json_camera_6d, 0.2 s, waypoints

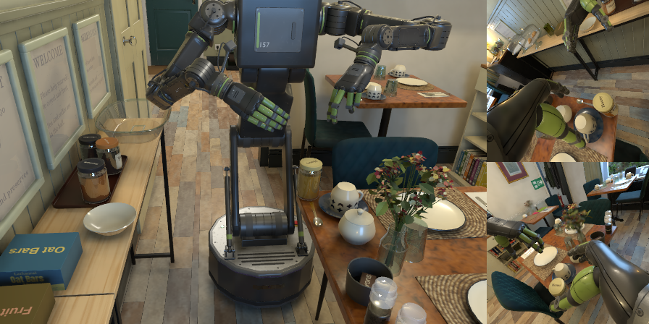R 83 -138 1012, 73 35 59, 45 40 -80, 94, tips 15 -8 124, 21 102 125, 4 102 126, -13 102 121, -28 101 104. L 277 -137 1036, -2 89 45, 69 -32 65, 91, tips 15 6 125, 24 -99 126, 6 -101 125, -10 -41 66, -21 -39 59. Camera 1365, 2 -89 -45
{"right": {"position": [0.083, -0.138, 1.012], "rotation": [0.512, -0.848, -0.141, 0.447, 0.403, -0.799], "gripper": 0.094, "thumb": [0.015, -0.008, 0.124], "index": [0.021, 0.102, 0.125], "middle": [0.004, 0.102, 0.126], "ring": [-0.013, 0.102, 0.121], "little": [-0.028, 0.101, 0.104]}, "left": {"position": [0.277, -0.137, 1.036], "rotation": [-0.724, -0.322, 0.609, 0.689, -0.319, 0.651], "gripper": 0.091, "thumb": [0.015, 0.006, 0.125], "index": [0.024, -0.099, 0.126], "middle": [0.006, -0.101, 0.125], "ring": [-0.010, -0.041, 0.066], "little": [-0.021, -0.039, 0.059]}}

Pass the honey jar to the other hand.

{"right": {"position": [0.073, -0.153, 1.010], "rotation": [0.396, -0.888, -0.234, 0.445, 0.409, -0.797], "gripper": 0.094, "thumb": [0.015, -0.008, 0.124], "index": [0.021, 0.102, 0.125], "middle": [0.004, 0.103, 0.125], "ring": [-0.013, 0.102, 0.121], "little": [-0.028, 0.101, 0.105]}, "left": {"position": [0.254, -0.104, 1.053], "rotation": [-0.729, -0.323, 0.604, 0.685, -0.321, 0.654], "gripper": 0.094, "thumb": [0.015, 0.008, 0.124], "index": [0.023, -0.101, 0.125], "middle": [0.006, -0.102, 0.125], "ring": [-0.010, -0.041, 0.067], "little": [-0.021, -0.040, 0.059]}}
